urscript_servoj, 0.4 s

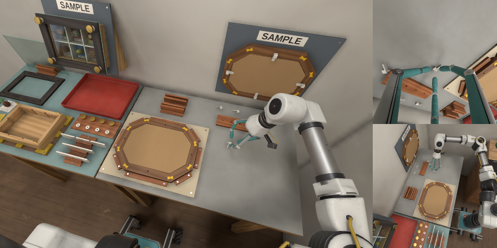R joints 135 70 -116 87 -65 86 93, 592 -351 897, 7 29 -96, -23 94 27, 28, tips 0 -20 199, 18 10 200, -18 10 199. Torso joints 174. Base. Camera 186 -238 1583, 53 13 -84, 25 -97 1
servoj([2.3631, 1.2161, -2.0285, 1.5178, -1.1328, 1.4982, 1.6148])
rq_move(214)
set_thumb([0.000, -0.020, 0.199])
set_index([0.018, 0.010, 0.200])
set_middle([-0.018, 0.010, 0.199])
set_torso([0.174])
set_base([0.000, 0.000, 0.0000])

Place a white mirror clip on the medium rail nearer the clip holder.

servoj([2.2220, 1.3268, -1.9223, 1.4631, -0.9797, 1.4507, 0.6772])
set_thumb([0.000, -0.021, 0.199])
set_middle([-0.019, 0.011, 0.199])
set_base([0.000, 0.000, -0.0002])
